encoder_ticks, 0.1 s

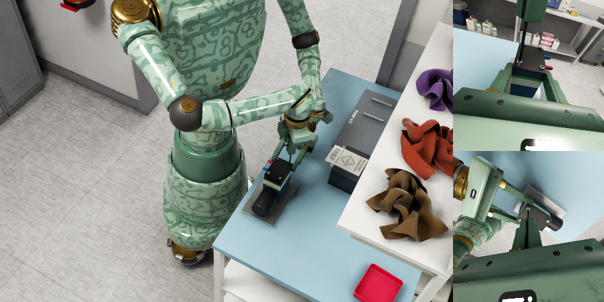R joints 76 8 -85 83 109 -110 -142, 446 15 190, -1 1 -100, 95 -32 -1, 3. L joints 10 25 -37 94 101 -35 116, 425 18 102, 41 -87 -26, -90 -43 0, 56. Torso joints 432. Base. Camera 1093 -662 1296, -52 36 -77, 56 83 1
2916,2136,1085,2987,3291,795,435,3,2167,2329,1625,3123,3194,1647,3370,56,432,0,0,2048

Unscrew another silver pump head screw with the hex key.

2932,2141,1080,3000,3300,798,497,0,2164,2327,1626,3125,3188,1654,3370,46,432,0,0,2048
